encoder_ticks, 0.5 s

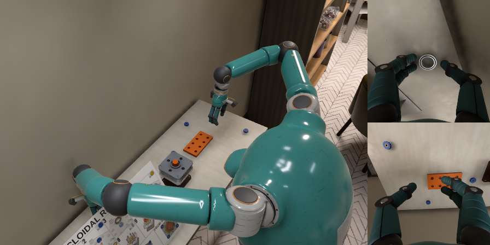R joints 86 82 -72 124 96 -82 -28, 383 -260 162, 1 0 -100, 0 100 0, 49, tips 0 -34 145, 12 33 147, -12 33 147. L joints 96 53 -115 60 -60 58 -14, 576 344 17, -1 0 -100, 86 -51 -1, 48, tips 0 33 145, 12 -32 147, -12 -32 146. Torso joints 473. Base. Camera -82 642 1082, 43 -59 -69, -82 -58 -2
3029,2981,1227,3459,3135,1113,1724,49,0,-34,145,12,33,147,-12,33,147,3137,2652,736,2728,1361,2714,1888,48,0,33,145,12,-32,147,-12,-32,146,473,0,0,2048

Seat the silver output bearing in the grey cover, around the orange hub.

3030,2981,1227,3460,3134,1110,1728,49,0,-34,145,12,33,147,-12,33,147,3136,2650,735,2724,1361,2717,1887,39,0,29,145,12,-27,147,-12,-27,146,472,0,0,2048
